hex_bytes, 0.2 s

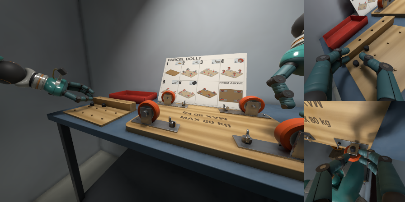R 300 61 194, -45 79 -41, 88 30 -38, 22, tips 0 -20 145, 12 18 147, -12 19 147. L -293 96 465, 71 44 55, 39 41 -83, 22, tips 0 20 145, 12 -19 147, -12 -19 146. Base. Camera 158, 0 25 97, 100 0 0

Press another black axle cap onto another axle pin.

800800800800800800D338008008008008008008008008007E780680481881C791D20800800800800800800800800800800800800
